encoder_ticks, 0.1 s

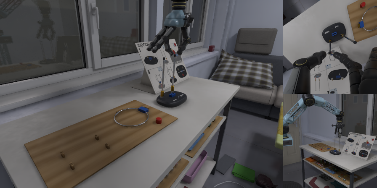R joints 48 47 60 93 -44 66 -55, 753 -122 241, 0 0 -100, 22 97 -1, 21, tips 0 -23 176, 30 124 157, 0 21 178, -30 124 157. Torso joints 473. Camera 152 457 352, 78 -50 -38, -54 -84 0
2596,2583,2726,3107,1548,2801,1427,21,0,-23,176,30,124,157,0,21,178,-30,124,157,473

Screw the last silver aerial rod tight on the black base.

2585,2584,2704,3112,1552,2783,1527,21,0,-23,176,30,125,157,0,21,178,-30,124,157,474
